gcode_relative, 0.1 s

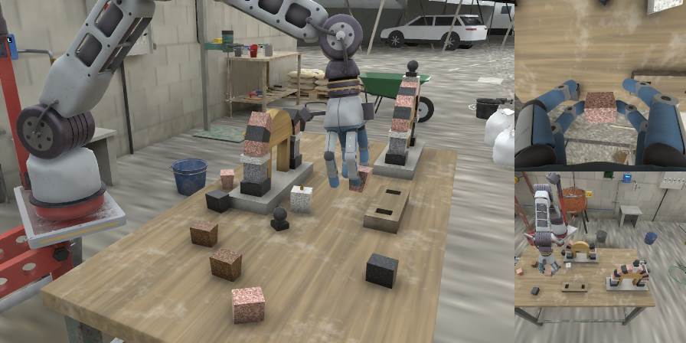R 725 -525 144, -1 -21 -98, 87 48 -11, 66, tips 18 -41 146, 18 41 146, -18 28 146, -18 -28 146. Base. Camera 174 -1028 423, 52 78 -35, 83 -56 0

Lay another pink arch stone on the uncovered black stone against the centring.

G91 G1 X4.4 Y13.3 Z20.9 A-0.1 B3.5 C5.5 S65.8
